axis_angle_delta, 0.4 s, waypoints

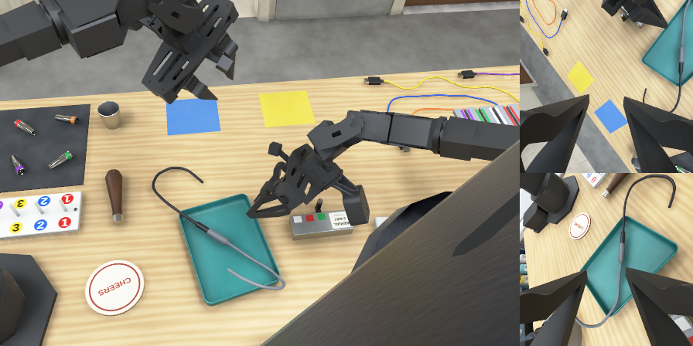R 217 56 970, -23 63 -75, 84 -26 -47, 40. L 342 127 1104, 28 -32 -91, -74 53 -42, 36. Camera -139 69 1561, 58 -2 -81, 4 -100 5

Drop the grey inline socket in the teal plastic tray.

right position: -0.1 -0.1 0.3; rotation: 0.05 -0.15 0.99 0.4; gripper: 4.0
left position: 0.0 0.0 0.0; rotation: 0.98 0.04 -0.22 0.1; gripper: 3.5
